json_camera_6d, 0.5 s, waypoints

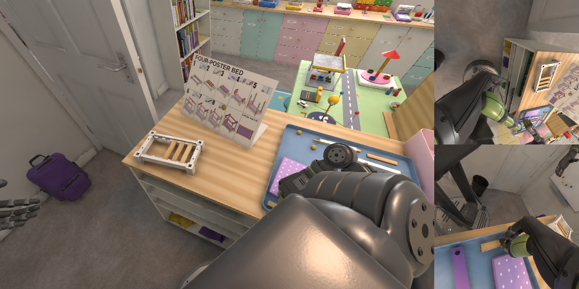R 232 198 585, 0 65 76, -93 27 -23, 0, tips 15 42 124, 24 50 125, 6 50 125, -10 41 60, -21 41 55. L -445 114 399, 90 -19 40, 21 -59 -78, 96, tips 15 12 123, 21 -106 124, 4 -106 125, -13 -107 122, -28 -104 102. Base. Head -37 49. Camera 620, 0 -65 -76
{"right": {"position": [0.232, 0.198, 0.585], "rotation": [0.357, 0.707, -0.610, -0.934, 0.274, -0.229], "gripper": 0.000, "thumb": [0.015, 0.042, 0.124], "index": [0.024, 0.050, 0.125], "middle": [0.006, 0.050, 0.125], "ring": [-0.010, 0.041, 0.060], "little": [-0.021, 0.041, 0.055]}, "left": {"position": [-0.445, 0.114, 0.399], "rotation": [-0.385, -0.781, 0.492, 0.214, -0.594, -0.775], "gripper": 0.096, "thumb": [0.015, 0.012, 0.123], "index": [0.021, -0.106, 0.124], "middle": [0.004, -0.106, 0.125], "ring": [-0.013, -0.107, 0.122], "little": [-0.028, -0.104, 0.102]}, "base": [0.000, 0.000, 0.000], "head": [-0.651, 0.863]}

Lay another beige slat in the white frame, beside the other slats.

{"right": {"position": [0.229, 0.200, 0.591], "rotation": [0.357, 0.708, -0.610, -0.934, 0.274, -0.229], "gripper": 0.000, "thumb": [0.015, 0.045, 0.123], "index": [0.023, 0.048, 0.124], "middle": [0.006, 0.049, 0.124], "ring": [-0.011, 0.042, 0.060], "little": [-0.021, 0.041, 0.054]}, "left": {"position": [-0.445, 0.114, 0.399], "rotation": [-0.385, -0.780, 0.493, 0.214, -0.595, -0.775], "gripper": 0.096, "thumb": [0.015, 0.012, 0.123], "index": [0.021, -0.106, 0.124], "middle": [0.004, -0.106, 0.125], "ring": [-0.013, -0.107, 0.122], "little": [-0.028, -0.104, 0.102]}, "base": [0.000, 0.000, 0.000], "head": [-0.650, 0.863]}
